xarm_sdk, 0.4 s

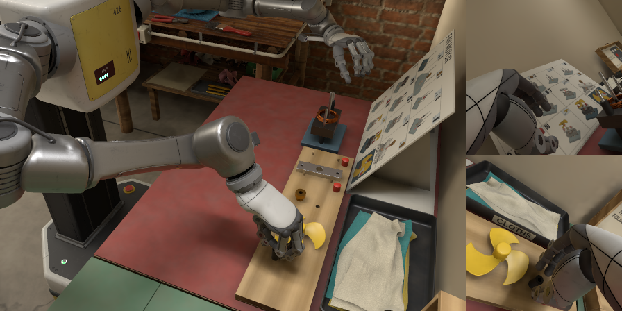R 668 -283 56, 0 0 -100, 98 -21 0, 24, tips 15 30 134, 26 70 136, 7 71 136, -11 44 71. L 690 325 119, 45 -58 -69, -54 43 -72, 39, tips 14 -23 134, 25 -79 136, 7 -79 135, -11 -80 132. Base. Camera 785 -778 677, -30 72 -63, 92 39 1
right.set_servo_cartesian([667.7, -283.1, 56.1, 179.9, 0.1, 78.1])
right.set_gripper_position(199)
right.move_thumb(15.2, 30.2, 134.4)
right.move_index(25.9, 70.5, 135.5)
right.move_middle(6.8, 70.9, 135.7)
right.move_ring(-10.7, 43.5, 71.2)
left.set_servo_cartesian([689.8, 325.1, 119.3, -133.7, -6.9, -135.7])
left.set_gripper_position(323)
left.move_thumb(14.1, -23.1, 134.2)
left.move_index(25.1, -78.9, 135.6)
left.move_middle(6.8, -78.6, 135.3)
left.move_ring(-11.3, -79.6, 131.6)
base.move(0.0, 0.0, 0.0)

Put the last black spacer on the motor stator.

right.set_servo_cartesian([668.4, -283.0, 45.6, 179.8, 0.1, 78.1])
right.move_thumb(15.1, 30.6, 134.5)
right.move_middle(6.7, 70.5, 135.7)
right.move_ring(-10.7, 43.5, 71.3)
left.set_servo_cartesian([689.8, 325.0, 119.4, -133.7, -6.9, -135.7])
left.move_thumb(14.4, -23.4, 134.2)
left.move_middle(6.7, -78.8, 135.3)
base.move(0.0, 0.1, 0.0)
